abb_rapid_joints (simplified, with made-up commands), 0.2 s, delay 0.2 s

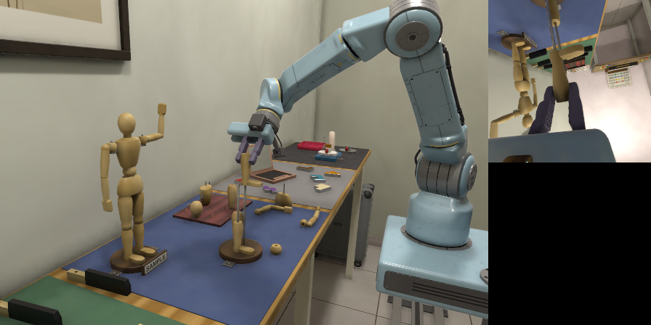R joints -70 34 -67 114 57 93 -149, 464 301 1044, 2 74 -68, -100 4 2, 21. Torso joints 482. Base. Camera 159 1008 1223, 40 -88 -24, -91 -42 2
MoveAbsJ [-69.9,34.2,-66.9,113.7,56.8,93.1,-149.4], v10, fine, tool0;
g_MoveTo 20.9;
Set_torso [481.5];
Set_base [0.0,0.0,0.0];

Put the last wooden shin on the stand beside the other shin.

MoveAbsJ [-66.8,38.9,-63.0,117.4,62.3,92.9,-156.8], v200, fine, tool0;
g_MoveTo 0.0;
Set_base [0.0,0.2,0.0];
